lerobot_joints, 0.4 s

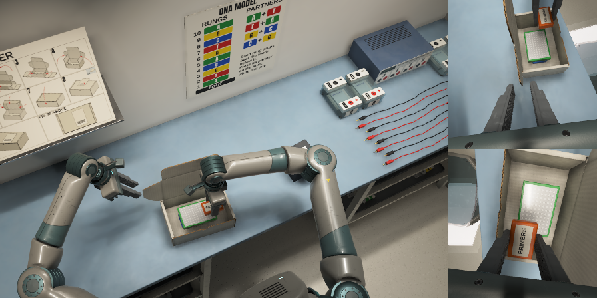R joints 93 18 -84 102 95 -97 -6, 550 -8 120, -1 -1 -100, 100 2 -1, 45. L joints 90 49 -69 90 112 -90 -44, 641 231 218, 1 -50 -87, -100 -1 0, 30. Torso joints 617. Base. Camera -129 261 1685, 48 -21 -85, -32 -94 5
{"right_j1.pos": 93.4, "right_j2.pos": 17.5, "right_j3.pos": -83.7, "right_j4.pos": 102.4, "right_j5.pos": 95.0, "right_j6.pos": -97.0, "right_j7.pos": -5.7, "right_grip.pos": 35, "left_j1.pos": 90.1, "left_j2.pos": 48.7, "left_j3.pos": -69.1, "left_j4.pos": 89.9, "left_j5.pos": 111.6, "left_j6.pos": -89.7, "left_j7.pos": -44.1, "left_grip.pos": 23, "t1.pos": 616.9, "forward.pos": 0.0, "left.pos": 0.0, "turn_left.pos": 0.0}

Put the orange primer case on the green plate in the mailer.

{"right_j1.pos": 93.3, "right_j2.pos": 12.0, "right_j3.pos": -83.7, "right_j4.pos": 98.4, "right_j5.pos": 94.1, "right_j6.pos": -96.5, "right_j7.pos": -4.2, "right_grip.pos": 32, "left_j1.pos": 90.2, "left_j2.pos": 48.6, "left_j3.pos": -69.1, "left_j4.pos": 89.9, "left_j5.pos": 111.6, "left_j6.pos": -89.7, "left_j7.pos": -44.0, "left_grip.pos": 23, "t1.pos": 616.8, "forward.pos": -0.2, "left.pos": 0.1, "turn_left.pos": 0.0}
